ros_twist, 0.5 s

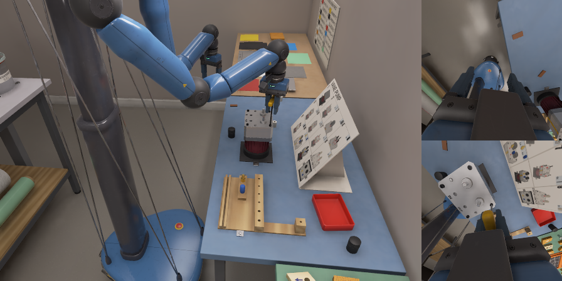R 521 97 1070, 1 1 -100, 95 -30 1, 19. L 239 516 1003, 0 0 -100, 88 -47 0, 77. Base. Camera 430 -914 1650, -12 80 -59, 99 12 -3

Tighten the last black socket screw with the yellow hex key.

right_twist: {linear: {x: -0.001, y: 0.000, z: 0.000}, angular: {x: 0.00, y: 0.00, z: 2.19}}
right_gripper: {position: 0.000}
left_twist: {linear: {x: 0.000, y: 0.000, z: 0.000}, angular: {x: 0.00, y: 0.00, z: 0.00}}
left_gripper: {position: 0.077}
cmd_vel: {linear: {x: 0.000, y: 0.000}, angular: {z: 0.000}}
